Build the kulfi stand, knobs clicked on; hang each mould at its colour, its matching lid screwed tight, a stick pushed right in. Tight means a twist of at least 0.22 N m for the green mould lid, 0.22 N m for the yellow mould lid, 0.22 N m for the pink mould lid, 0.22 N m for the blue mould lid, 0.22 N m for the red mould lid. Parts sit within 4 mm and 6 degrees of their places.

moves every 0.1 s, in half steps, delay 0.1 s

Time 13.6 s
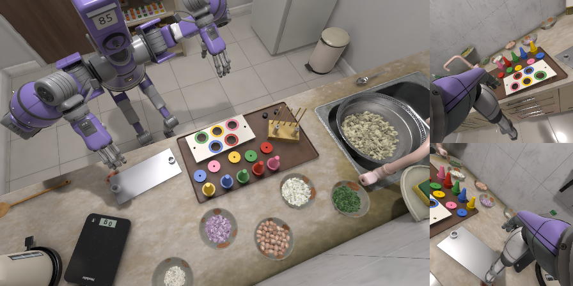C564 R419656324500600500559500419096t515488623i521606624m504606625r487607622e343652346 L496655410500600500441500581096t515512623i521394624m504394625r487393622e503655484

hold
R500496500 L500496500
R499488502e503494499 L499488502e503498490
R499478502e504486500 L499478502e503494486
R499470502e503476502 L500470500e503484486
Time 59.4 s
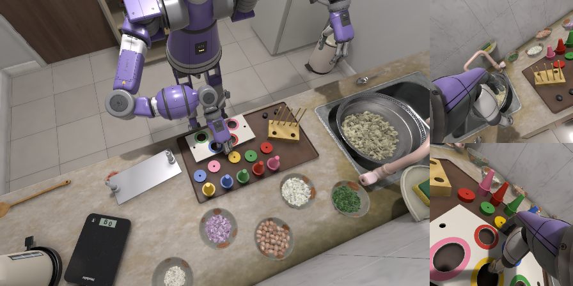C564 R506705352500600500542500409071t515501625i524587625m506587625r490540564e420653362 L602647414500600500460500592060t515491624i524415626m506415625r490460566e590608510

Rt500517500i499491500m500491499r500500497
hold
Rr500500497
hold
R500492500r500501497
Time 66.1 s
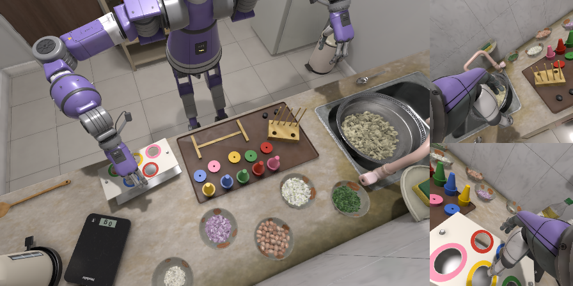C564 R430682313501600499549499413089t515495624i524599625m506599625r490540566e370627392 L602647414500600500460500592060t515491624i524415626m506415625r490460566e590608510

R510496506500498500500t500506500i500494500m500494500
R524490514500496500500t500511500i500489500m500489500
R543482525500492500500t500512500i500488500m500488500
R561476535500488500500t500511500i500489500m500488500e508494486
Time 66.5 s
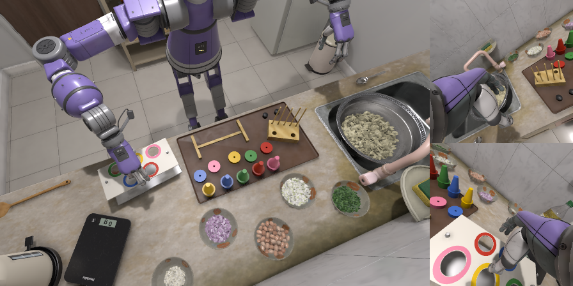C564 R434680315501600499551499414072t515503625i524590625m506591625r490540566e371627392 L602647413500600500460500592060t515491624i524415626m506415625r490460566e590608510

R578470545500486500500t500511500i500488500m500488500
R588466551502484501500t500511500i500488500m500488500
R594464554502482501500t500510500i500495500m500495500
R592464553500482500500t500502500i500496500m500495500
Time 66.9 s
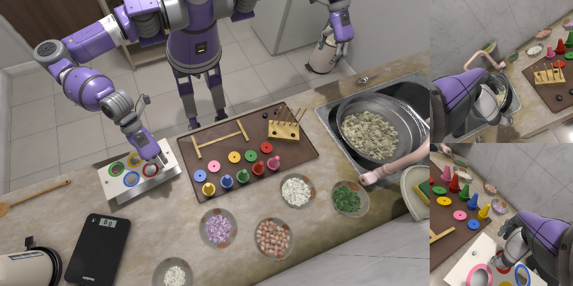C564 R451674325500600500560500420044t515516625i524576626m506576625r490540566e373627388 L602647414500600500460500592060t515491624i524415626m506415625r490460566e590608510

R594466554500482500500t500502500
R594468554500482500500i499497500
R595474555500480500500t500509499i499495499m500496499r500500498e553500447
R595480555501482498500t500502500i500499500m500499500r500500501e560498447
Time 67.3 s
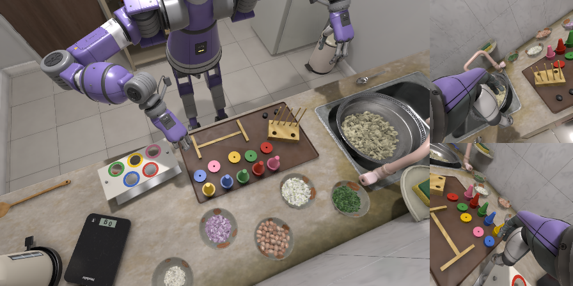C564 R471667337500600499570499429038t515519625i524573626m506573625r490540566e381628378 L602647414500600500460500592060t515491624i524415626m506415625r490460566e590608510

R597488556501482498500i500501500m500501500r500500501e570502446
R599496557502482501500e578508444
R597498556500482500500e585506448
R599500557500482500500
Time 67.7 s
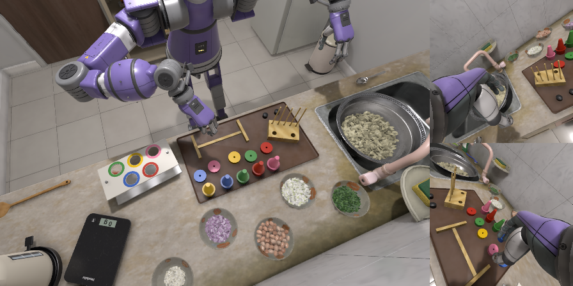C564 R492664349500600500579500439036t515521624i523572625m506573625r490540566e396628366 L602647413500600500460500592060t515491624i524415626m506415625r490460566e590608510

R599500557500482500500
R599500557500482500500
R599500557501482498500
R599500557501482498500e605498482
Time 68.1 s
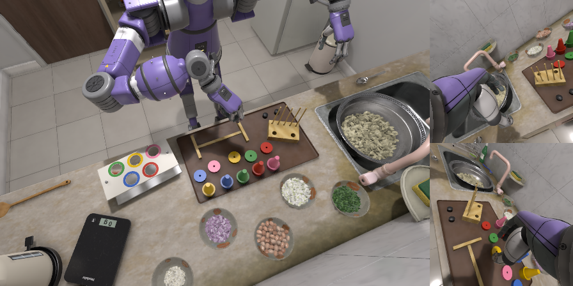C564 R514664361500600500587500450036t515521625i523573625m506573625r490540566e417630357 L602647414500600500460500592060t515491624i524415626m506415625r490460566e590608510

R597500556500482500500e605494489
R599500557500482500500e608496497
R598500558500482500500e604498504
R597500556501482498500e601498512
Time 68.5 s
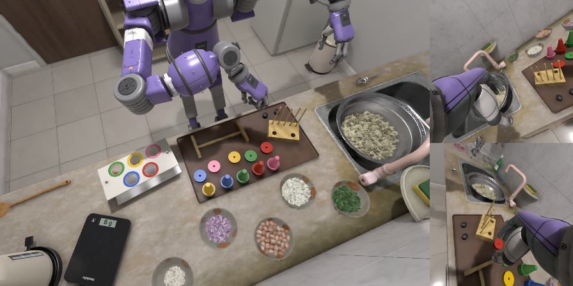C564 R535664373499600500593501462036t515521625i523573625m506573625r490540566e440629354 L602647414500600500460500592060t515491624i524415626m506415625r490460566e590608510

R599500557499482497500e600498518
R595500555498482499500e595498527
R590508552500482500500e586502531
R580520546501482498500e571504529
